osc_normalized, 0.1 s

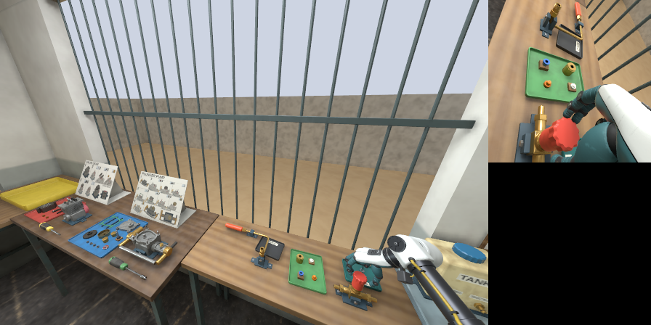R 475 -477 124, -1 -1 -100, 78 63 -2, 50, tips 15 15 125, 24 79 126, 7 80 125, -10 40 63, -22 40 56. Base. Camera 87 -14 735, 94 -7 -35, -7 -100 0

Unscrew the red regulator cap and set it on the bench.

[0.003, 0.006, 0.001, 0.003, 0.006, -0.254, -0.03, 0.000, 0.000, 0.000, 0.000, 0.000, 0.000, 0.000, 0.000, 0.000, 0.000, 0.000, 0.000, 0.003, -0.003, 0.011, 0.000, 0.000, 0.000]
